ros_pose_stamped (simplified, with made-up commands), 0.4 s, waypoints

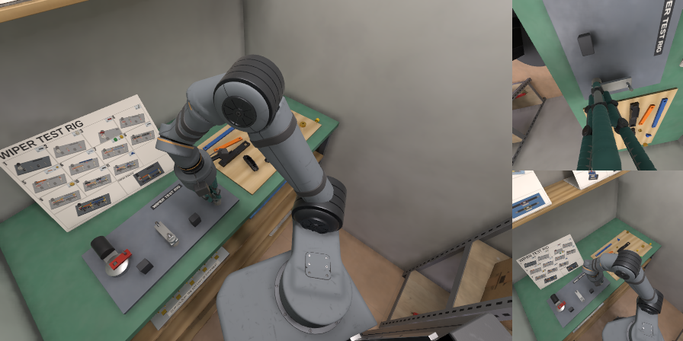R 436 138 77, 8 -15 -99, 50 86 -9, 19. Camera 10 142 732, 57 -21 -79, -35 -94 0
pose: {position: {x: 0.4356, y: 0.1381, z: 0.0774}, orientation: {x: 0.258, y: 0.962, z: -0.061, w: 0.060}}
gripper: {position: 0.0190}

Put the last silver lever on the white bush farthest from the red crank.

pose: {position: {x: 0.4359, y: 0.1390, z: 0.0655}, orientation: {x: 0.258, y: 0.962, z: -0.061, w: 0.061}}
gripper: {position: 0.0292}
